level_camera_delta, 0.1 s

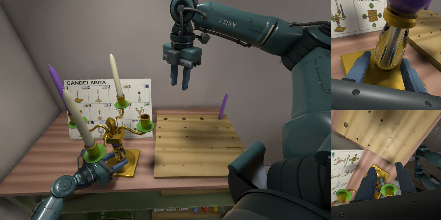R 47 226 441, 0 100 0, 71 0 -70, 35. L -187 523 361, 58 33 75, 79 0 -61, 54. Base. Head -35 37. Camera 567, 0 61 80, 100 0 0

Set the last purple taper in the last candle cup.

R542513533500500500500 L499506499498500501499 B500500500
